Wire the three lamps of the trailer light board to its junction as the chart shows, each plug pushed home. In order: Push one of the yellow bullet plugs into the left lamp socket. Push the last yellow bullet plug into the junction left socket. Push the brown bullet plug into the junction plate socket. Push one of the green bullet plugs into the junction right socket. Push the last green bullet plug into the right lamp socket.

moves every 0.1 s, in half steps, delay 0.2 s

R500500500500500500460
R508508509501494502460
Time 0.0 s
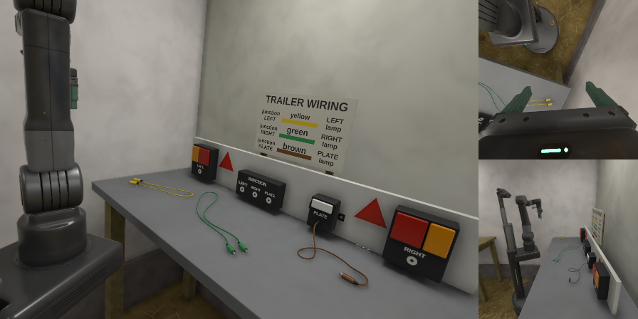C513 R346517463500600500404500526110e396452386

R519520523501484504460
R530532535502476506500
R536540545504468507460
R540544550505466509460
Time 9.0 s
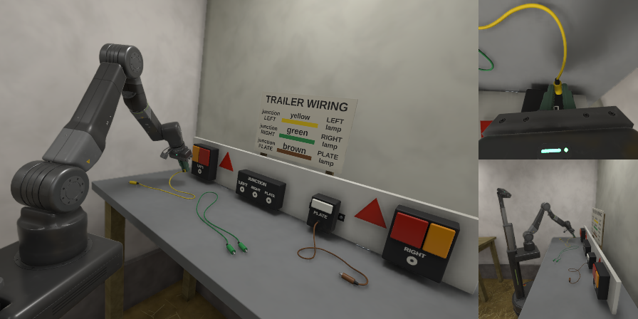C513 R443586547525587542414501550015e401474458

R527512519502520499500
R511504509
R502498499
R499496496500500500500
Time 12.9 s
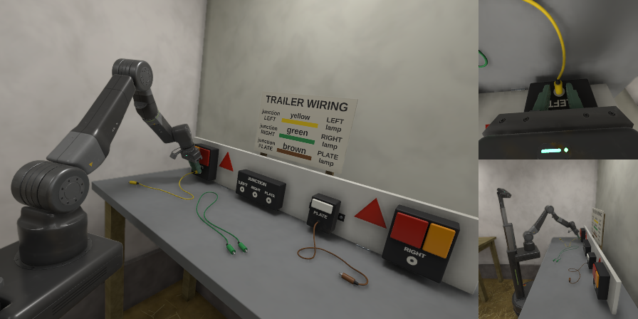C513 R455589556531588537424500565031e406483468

R474462472500494500500
R464466470500480500500
R460478474498470501500
R458486478498464501500
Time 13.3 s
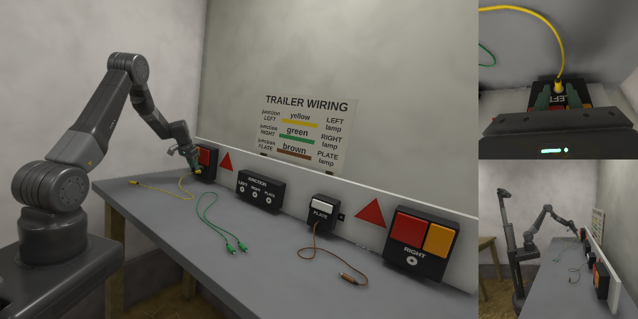C513 R451583553530588538422500562031e404478463

R458492478498462501500
R461494478500462500500
R462496480500462500500
R462498480497462500500
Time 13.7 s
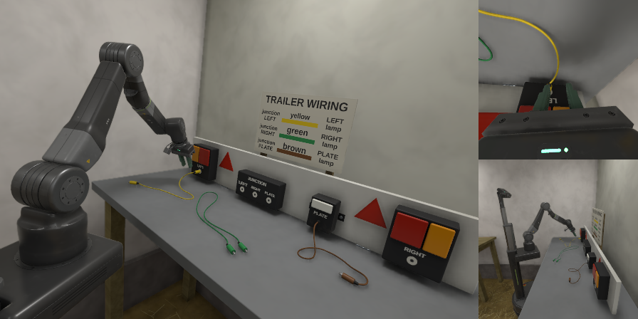C513 R442581548518588543408500539031e402473456

R462498480497462500500
R462498480498460501500
R463500481498460501500
R463498481500462500500
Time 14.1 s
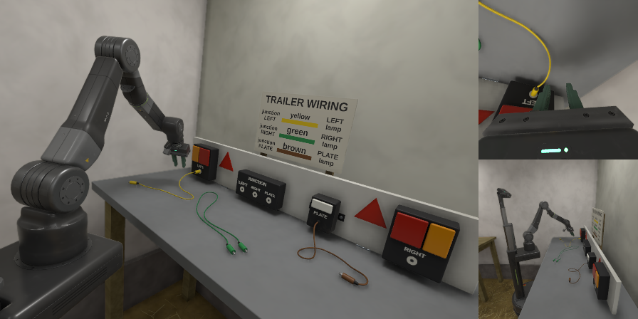C513 R434580544506589546401500511031e401470452

R463500479500462500500
R463500479497460500500
R465502480497460500500
R463502481500462500500
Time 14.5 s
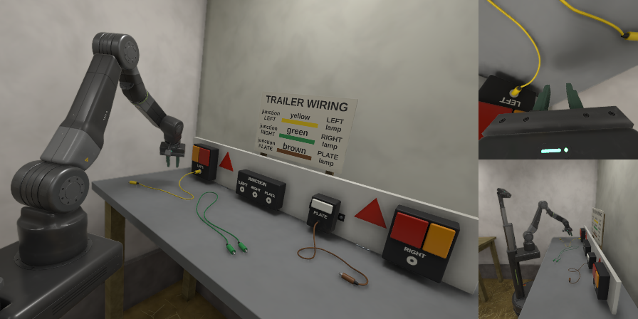C513 R426581540492589545402500482031e401468449

R465500480500462500500
R465500480497462500500
R466502479497462500500
R463502479500462500500
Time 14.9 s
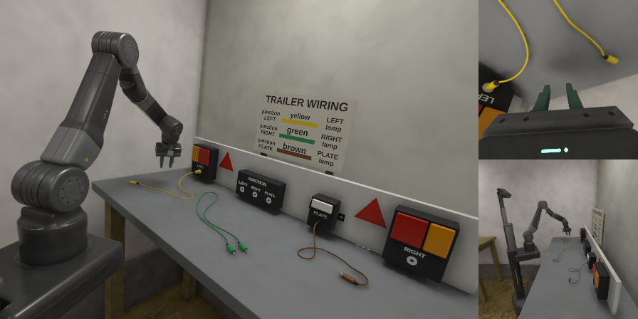C513 R418581536480589540411500455031e401467448

R465502477500460500500
R465502477499460498500
R466504479499462498500
R466506479500462500500
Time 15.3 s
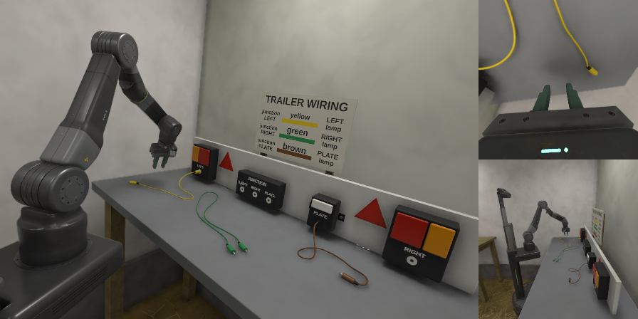C513 R411582532469590532428500431031e401467448

R466506479500462500500
R466506479499462498500
R465508477499462498500
R466510479500462500500
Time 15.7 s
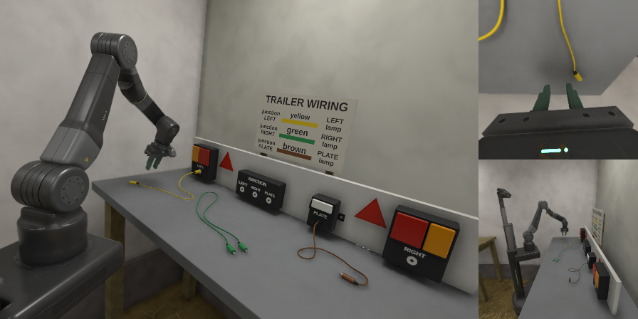C513 R403583528462590522451500413031e400468450

R468512480500462500500
R466514482499462498500
R467520483499466498500
R473526486500470500500
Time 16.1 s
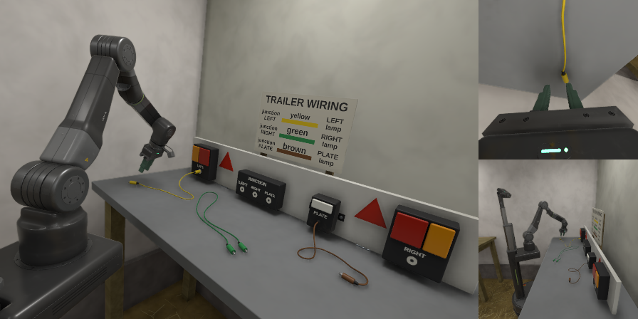C513 R396586523458590510478500402031e398469452

R482524491500478500500
R492510496
hold
hold
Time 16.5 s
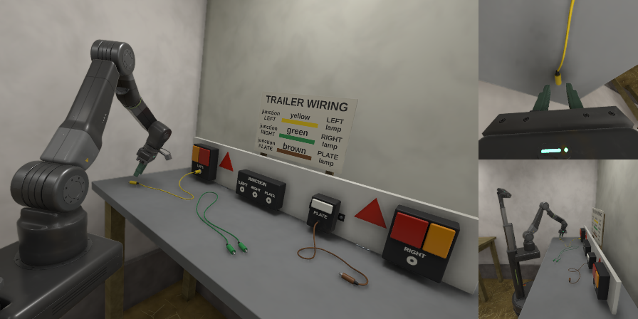C513 R391591522458591501497500400031e395472457

hold
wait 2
R503500500
hold
hold
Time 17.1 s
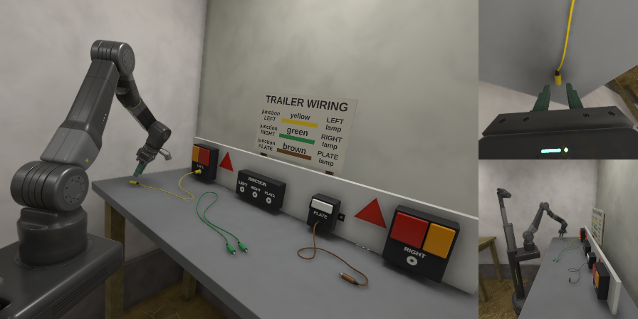C513 R391591522458591501497500400031e395472457

hold
R493512498
R487526498
R485534497
R485532497
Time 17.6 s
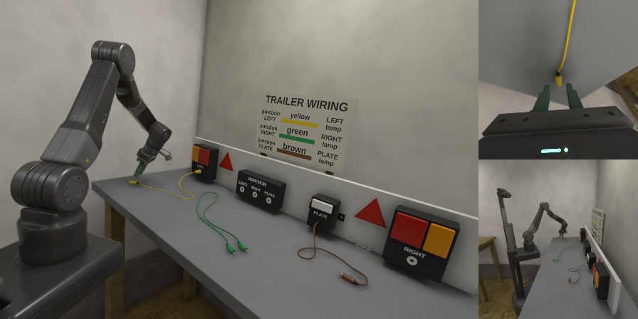C513 R390592522458591501497500400031e395473458

R486528499
R489524499
R493514498
R497504497
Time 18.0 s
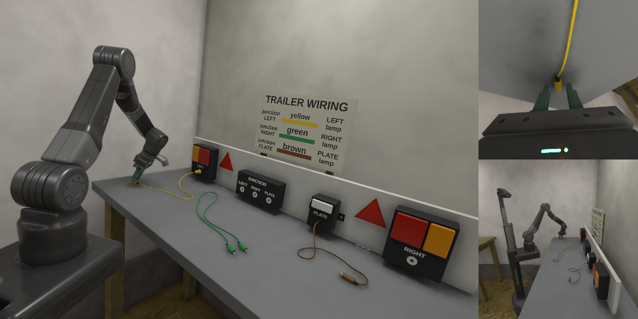C513 R387599522458591501497500400031e394476462

hold
hold
R500498497500500500469
hold
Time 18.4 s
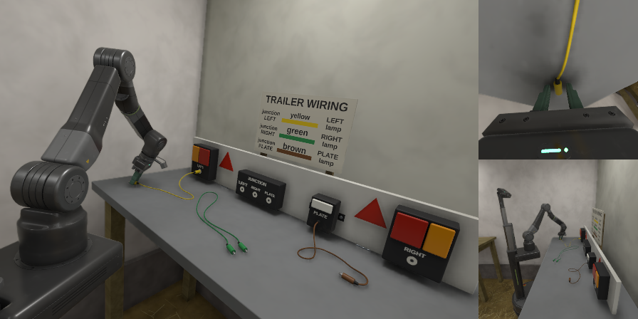C513 R386601522458591501497500400031e393477463

hold
hold
hold
hold
R502494499
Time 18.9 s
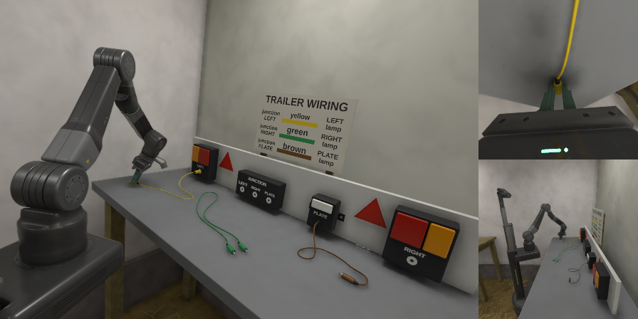C513 R386601522458591501497500400014e393477463

R509470498501506502500
R519448497501512502500
R538446492500522500500
R555458487500530500500
R565470487500536500500
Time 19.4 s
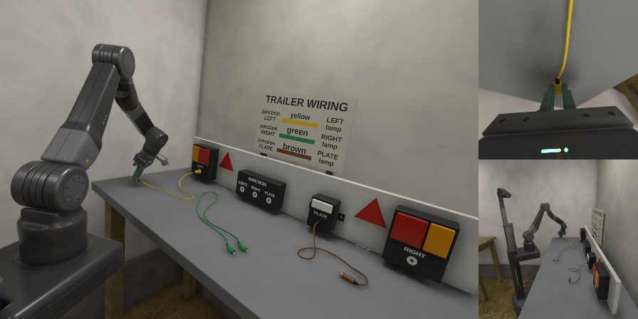C513 R388596522458590503493500400014e394473459

R568478484500538500500
R567484483500538500500
R568488484500536500500
R569490483499536498500
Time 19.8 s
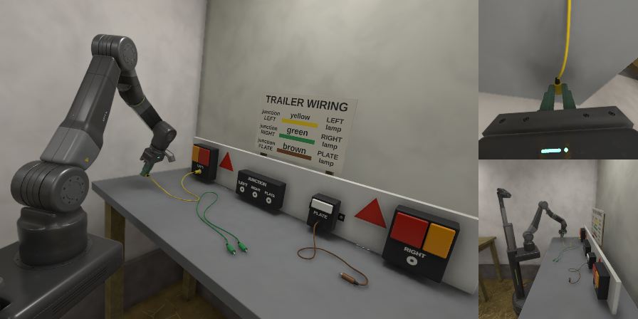C513 R401589519460590514468500405014e400468450

R569492483499538498500
R568494481500538500500
R569494483500536500500
R569494483500536500500
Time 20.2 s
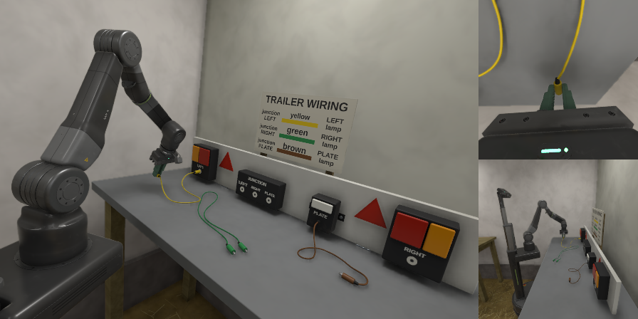C513 R416587516465591524443500418014e405466445

R568496481500538500500
R568496481500538497500
R569496483500536497500
R569496483500536500500
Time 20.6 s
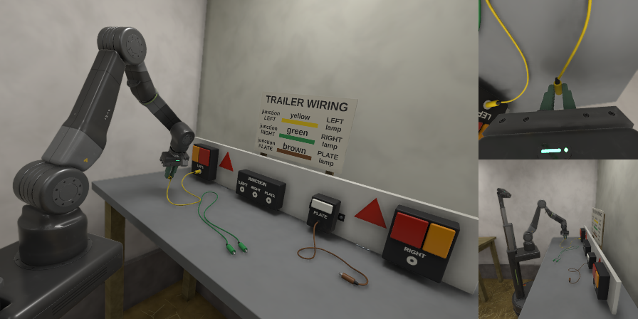C513 R432586512473590533422499438014e410465441

R571498482500538500500
R570498480500538500500
R570498480500536500500
R570498480499536498500
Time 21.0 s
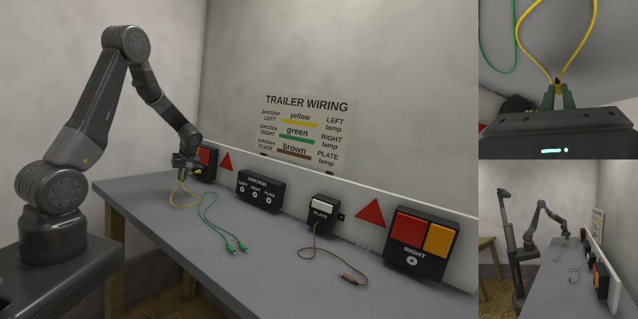C513 R447585509483590539408499462014e414464438

R571498482499538498500
R569498483502538499500
R568500481502538499500
R568500481499538498500
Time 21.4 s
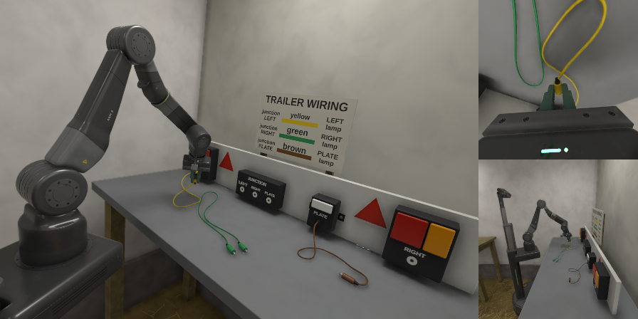C513 R463585505495591542401499489014e418465436

R569500483499536498500
R569500486500536500500
R568500487500538500500
R566502488500538500500
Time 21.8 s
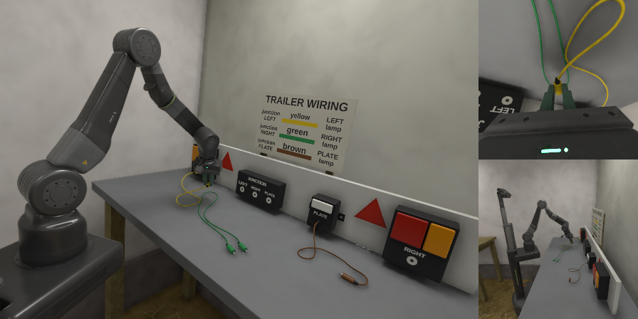C513 R479585501507591542401500517014e423466436

R566502488500536497500
R567504493500536497500
R562508499500536500500
R553514510500532500500
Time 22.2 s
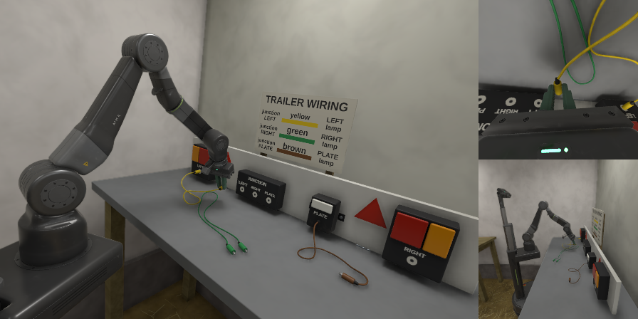C513 R494586499518591538410499544014e428469438

R540516519500526500500
R520508514502516499500
hold
hold
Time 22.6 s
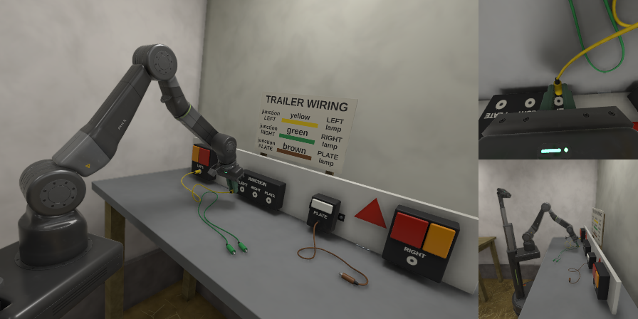C513 R506589501526591532423499564014e433474443

hold
hold
hold
R496498498
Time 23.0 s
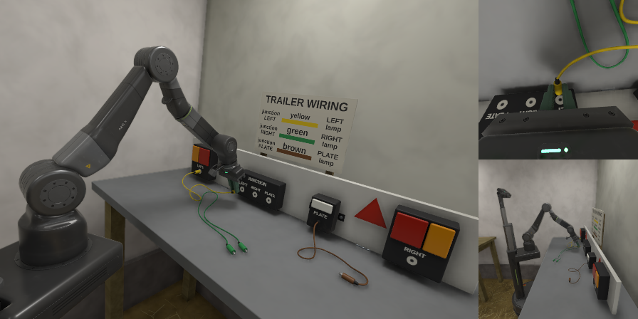C513 R507589502527591532425499566014e434474443

hold
R496498498
hold
hold
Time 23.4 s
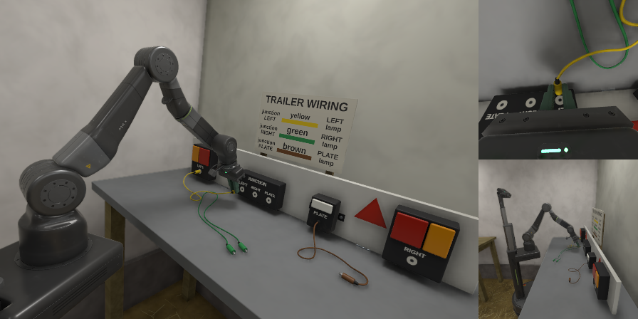C513 R507589502527591532425499566014e434474443

R504498507499500498500
R510498515
R511498517
R512496514
R510498512
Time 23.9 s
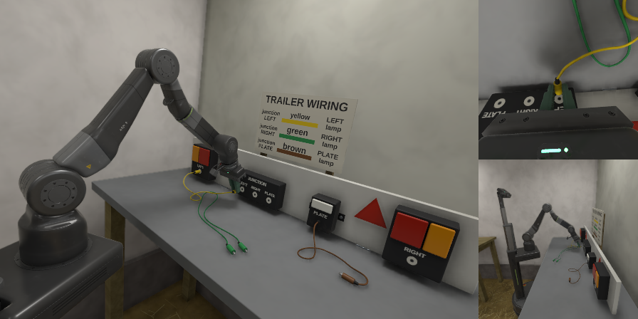C513 R508590504528591532425500566014e434475444

R510498512
R510498515
R513496518
R519498523
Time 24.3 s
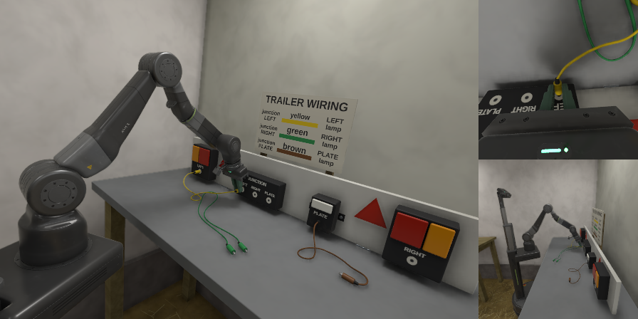C513 R511589506527591531425500566014e436477446

R517500520
R513500518
hold
hold
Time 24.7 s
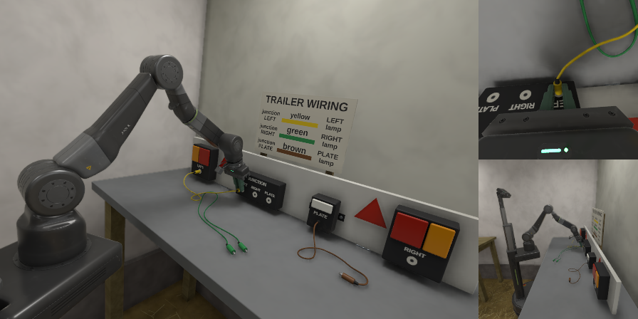C513 R512589508526592530425500566014e437479448

R505500509
R500500503
R497500500
R496500498
R496500498
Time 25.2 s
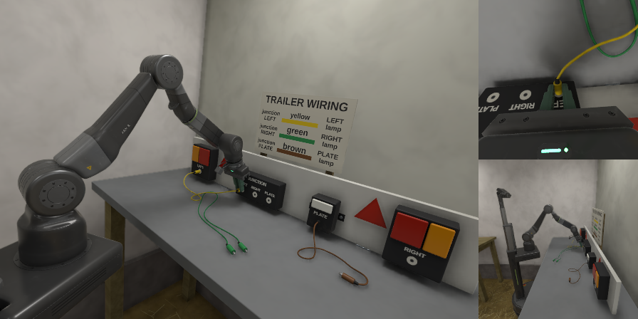C513 R512589508527591531425500566014e437479447

hold
hold
R496500498500500500517
hold
hold
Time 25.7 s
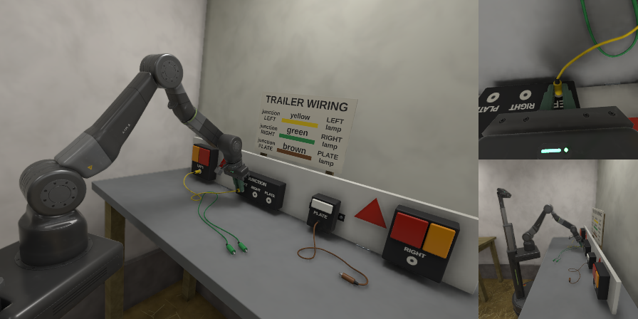C513 R512589508528591532425500566014e436478447

hold
hold
hold
R494486492
R484468482500498500500
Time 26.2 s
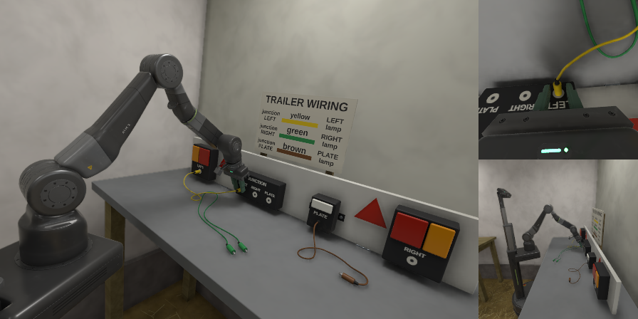C513 R512590508528591532425500566031e436478447

R484456466500492500500
R497458450500484500500
R512468440500474500500
R520478433500466500500
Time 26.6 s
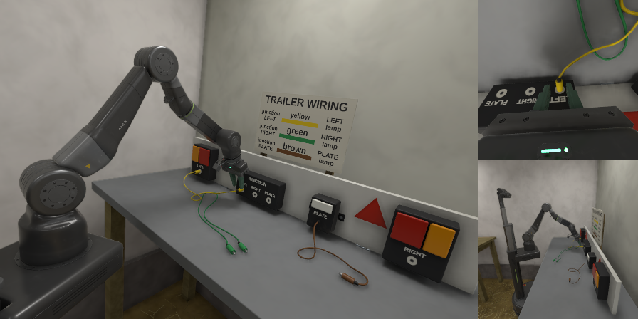C513 R510583503527591533422500563031e434474443

R525484431500464500500
R528486431500462500500
R530488433500462500500
R530490433500462500500
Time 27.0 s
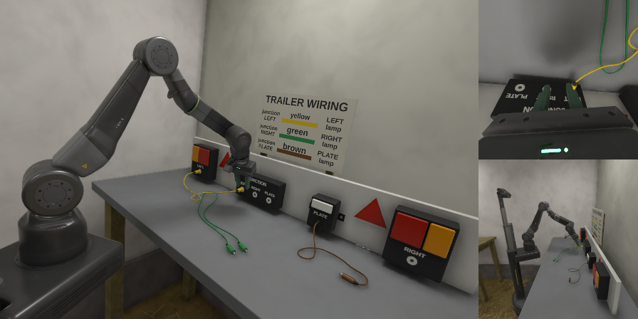C513 R515579489517591538409500542031e436471433

R530492433500462500500
R530494433499462498500
R530494433499462498500
R530494433500462500500
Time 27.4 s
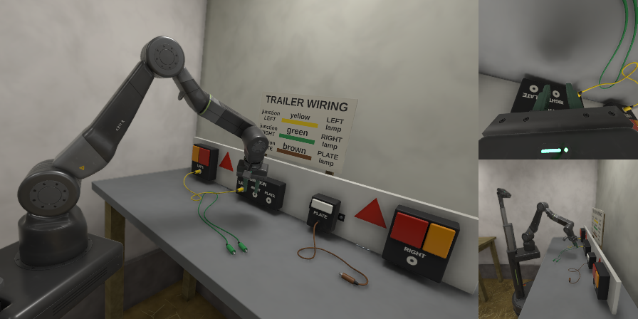C513 R522577474506591542401500514031e443472426

R531494434500462500500
R531496434500462500500
R530496433500462500500
R528498434500462500500
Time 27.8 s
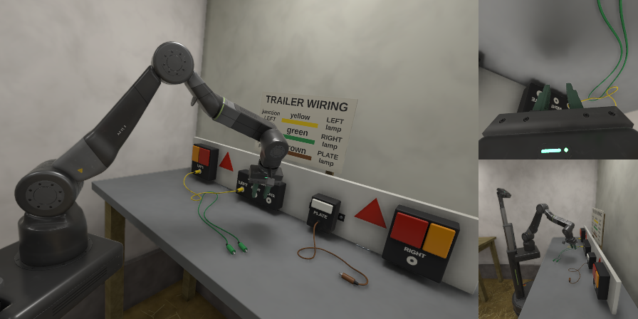C513 R529576460494591542401500485031e452475420

R528500437500462500500
R525502440499464498500
R523506444499464498500
R520510446500462500500
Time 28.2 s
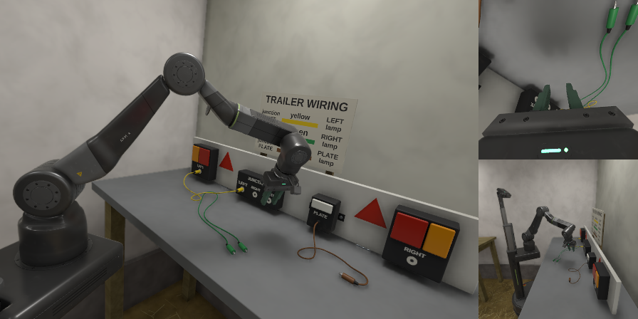C513 R536576446482590539409500458031e461482415

R515518456500464500500
R505528472500472500500
R497526490500480500500
R496512498
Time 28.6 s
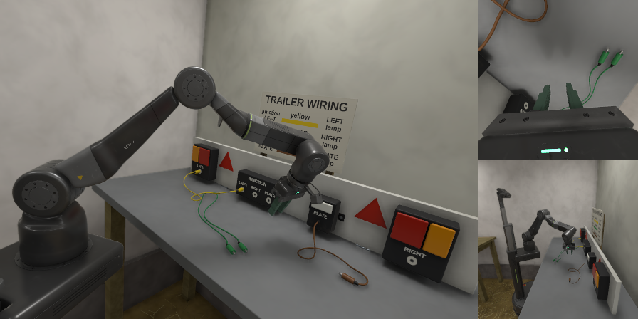C513 R540579435473591532424500435031e469489412

hold
hold
hold
B499497500
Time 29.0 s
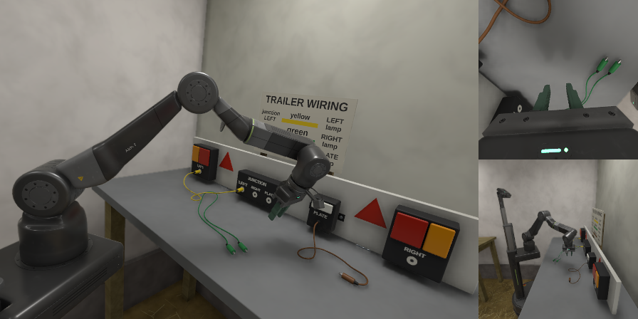C513 R540582435470591531428500430031e471492413

B495490500
B489479500
B484467499
R500500494500500500500 B479457499
B476450499
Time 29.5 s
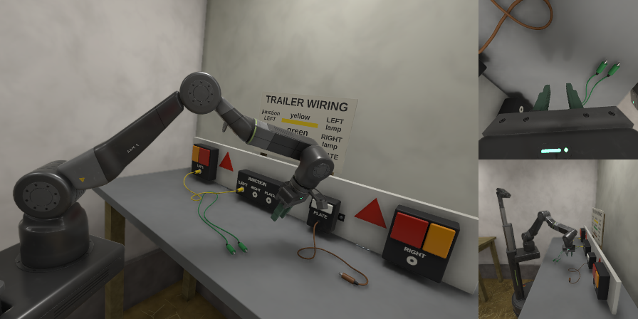C513 R543582432471591530428500430031e475492409

B473446499
B472443499
B472443499
R497496500 B473445499
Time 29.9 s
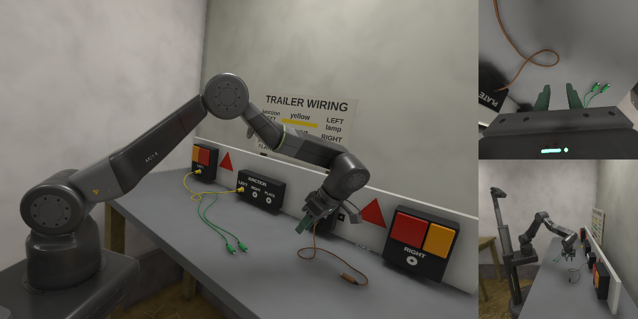C513 R561582416471591530428500431031e492492394

B475450499
B479456499
B483465499
B488475500
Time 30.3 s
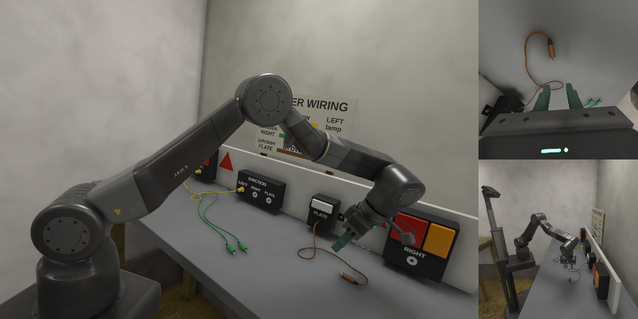C513 R581582397471591531428500431031e512491376

B493486500
hold
hold
hold
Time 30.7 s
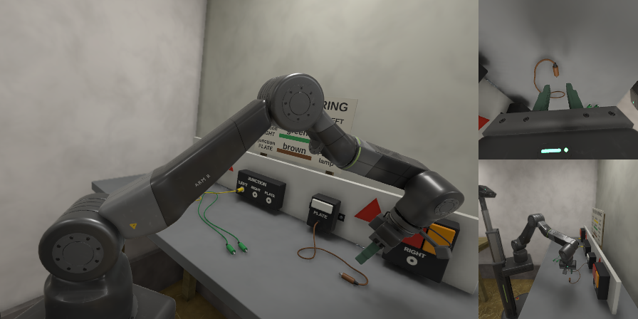C513 R591582388471591531428500431031e522491367

hold
hold
hold
hold
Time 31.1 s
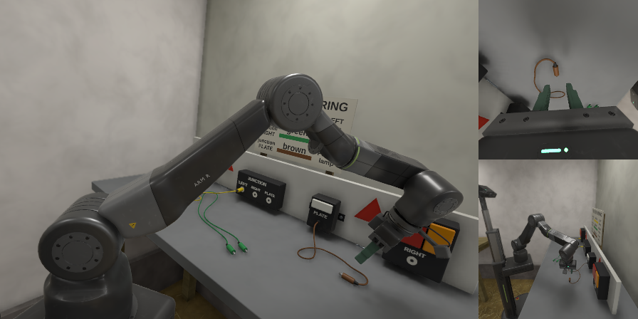C513 R591582389471591531428500431031e522492367

R495522504
R495548510500498500500
R493556514500496500500
R492550512
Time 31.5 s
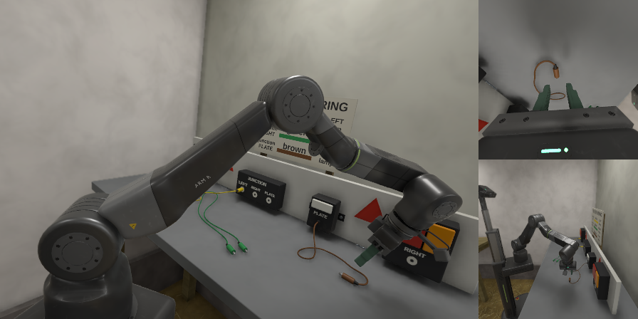C513 R591586389471591531428500431031e522492367

R489542509
R489538509
R489534509
R491528508
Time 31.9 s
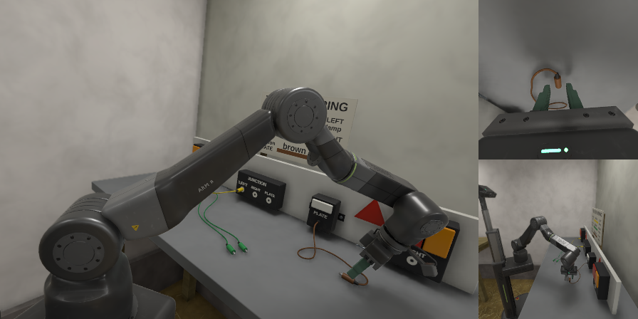C513 R589596392470591530429500430031e525496370

R493514504
hold
R497498500
hold
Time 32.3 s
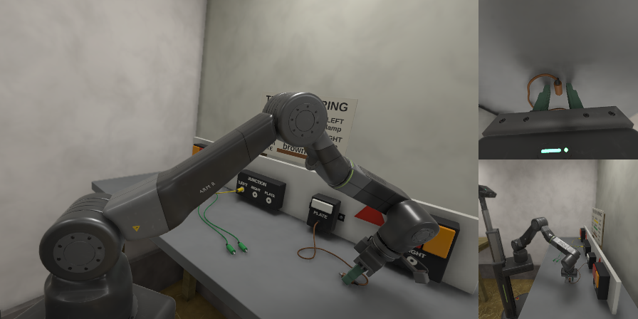C513 R588601393470591530429500430031e526498371

R497498500500498500469
hold
hold
hold
hold
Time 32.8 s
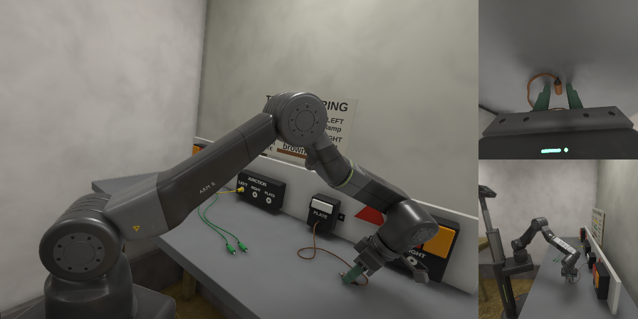C513 R588601393470591530429500429023e526498371

hold
R497494500
R499470498500504500500
R497444503500510500500
R480440523502520499500
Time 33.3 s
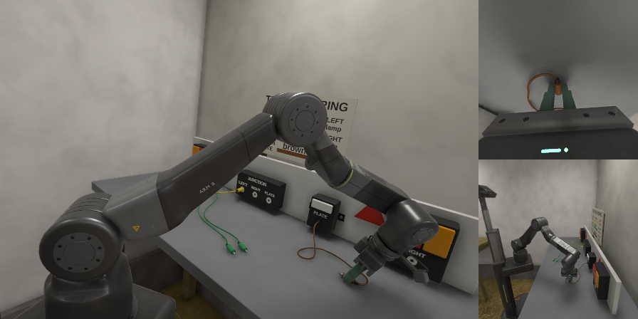C513 R588601393470591530429500429014e526498371

R461452547500528500500
R450464562500534500500
R445476568500536500500
R442484571500536500500
